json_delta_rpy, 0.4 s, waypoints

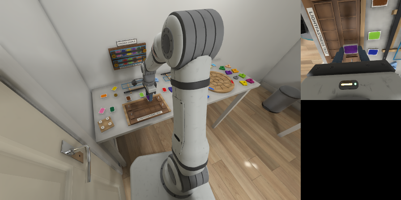R 509 69 888, 1 0 -100, 97 24 1, 45. Base. Camera 1 138 1444, 65 -10 -75, -15 -99 0

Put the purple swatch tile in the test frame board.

{"arm": {"position": {"x": 0.6, "y": -0.6, "z": -15.1}, "rotation": {"roll": -0.2, "pitch": -0.1, "yaw": 0.0}, "grip": 0.36}}
